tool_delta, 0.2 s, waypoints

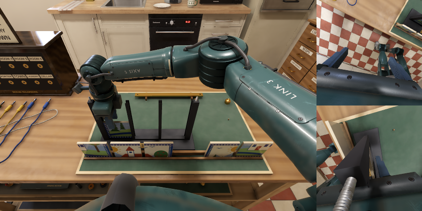R -162 424 345, 0 100 0, 0 0 100, 35. L -420 208 128, 0 100 0, 98 0 19, 110. Base. Head -11 45. Camera 1343, 0 71 71, 100 0 0

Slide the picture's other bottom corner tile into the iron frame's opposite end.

R501467446499500501500 L500500500 B500500500 E501500
